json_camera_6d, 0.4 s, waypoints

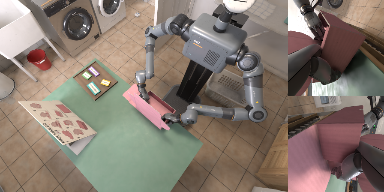R -30 63 1188, -48 79 39, 74 60 -30, 0, tips 14 38 122, 24 51 125, 6 52 124, -13 52 120. L 153 200 1110, -35 72 59, 73 61 -30, 4, tips 16 -40 122, 25 -60 123, 6 -61 123, -14 -61 120. Base. Camera 1124, -1 -42 -91
{"right": {"position": [-0.030, 0.063, 1.188], "rotation": [0.468, -0.151, 0.871, 0.744, 0.599, -0.296], "gripper": 0.000, "thumb": [0.014, 0.038, 0.122], "index": [0.024, 0.051, 0.125], "middle": [0.006, 0.052, 0.124], "ring": [-0.013, 0.052, 0.120]}, "left": {"position": [0.153, 0.200, 1.110], "rotation": [0.579, -0.330, 0.746, 0.734, 0.608, -0.301], "gripper": 0.004, "thumb": [0.016, -0.040, 0.122], "index": [0.025, -0.060, 0.123], "middle": [0.006, -0.061, 0.123], "ring": [-0.014, -0.061, 0.120]}, "base": [0.000, 0.000, 0.000]}

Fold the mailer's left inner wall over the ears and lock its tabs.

{"right": {"position": [-0.030, 0.067, 1.199], "rotation": [0.489, -0.186, 0.852, 0.738, 0.608, -0.291], "gripper": 0.000, "thumb": [0.019, 0.054, 0.117], "index": [0.023, 0.040, 0.120], "middle": [0.006, 0.049, 0.121], "ring": [-0.013, 0.051, 0.120]}, "left": {"position": [0.150, 0.205, 1.109], "rotation": [0.506, -0.209, 0.837, 0.742, 0.600, -0.299], "gripper": 0.000, "thumb": [0.019, -0.053, 0.117], "index": [0.025, -0.057, 0.122], "middle": [0.006, -0.059, 0.122], "ring": [-0.014, -0.059, 0.120]}, "base": [0.000, 0.000, 0.001]}
